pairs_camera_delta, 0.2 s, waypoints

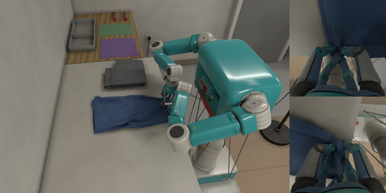R 134 25 1314, -13 77 63, 83 43 -36, 2, tips 0 -10 123, 11 0 123, 0 5 123, -13 0 122. L 163 108 1227, -14 68 72, -82 -48 30, 0, tips 0 13 122, 11 0 122, 0 1 109, -3 0 126. Base. Camera 946, 0 -72 -69

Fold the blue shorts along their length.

R: position x=-2 y=-14 z=-15 rotation rx=+0.3 ry=+0.1 rz=+0.1 grip=-2 thumb thumb_x=+0 thumb_y=+28 thumb_z=-21 index index_x=-37 index_y=+0 index_z=-34 middle middle_x=+0 middle_y=-37 middle_z=-37 ring ring_x=+34 ring_y=+0 ring_z=-29 | L: position x=-2 y=-14 z=-14 rotation rx=-0.2 ry=+0.0 rz=-0.1 thumb thumb_x=+0 thumb_y=-27 thumb_z=-20 index index_x=-37 index_y=+0 index_z=-34 middle middle_x=+0 middle_y=+4 middle_z=-2 ring ring_x=+45 ring_y=+0 ring_z=-44 | base forward=+0 left=+0 turn_left=+0.0
